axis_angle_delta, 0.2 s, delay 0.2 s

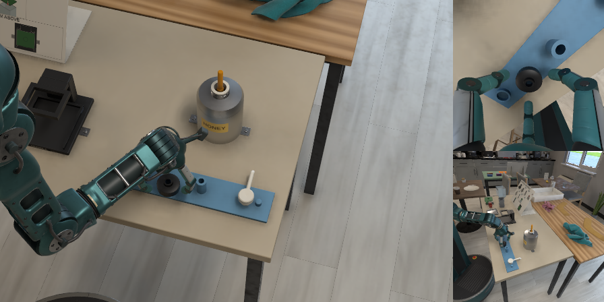R 399 119 805, 0 0 -100, -56 -83 0, 76, tips 0 -46 152, 41 24 153, -40 23 152. Base. Camera 39 -687 2275, 29 46 -84, 85 -52 1

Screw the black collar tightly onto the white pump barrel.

position: 0.0 0.0 -2.0; rotation: 0.11 -0.99 0.05 0.1; gripper: 4.3; thumb: 0.0 1.9 0.0; index: -1.6 -0.9 0.0; middle: 1.5 -0.9 0.0
